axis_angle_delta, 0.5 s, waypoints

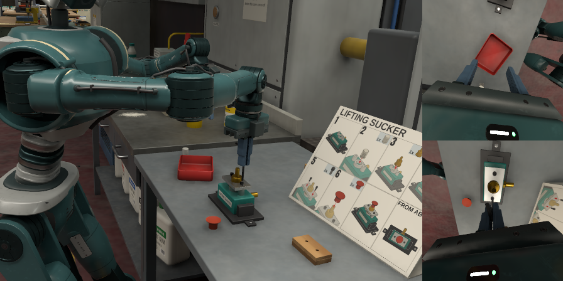R 481 6 150, -1 1 -100, 74 67 0, 4. L 350 276 188, 8 -19 -98, -91 -42 0, 64. Base. Camera 417 -1061 547, -2 95 -31, 100 4 5

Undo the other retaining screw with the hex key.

right position: 0.0 0.1 0.0; rotation: -0.01 0.01 -1.00 67.9; gripper: 0.0
left position: 0.0 0.0 0.0
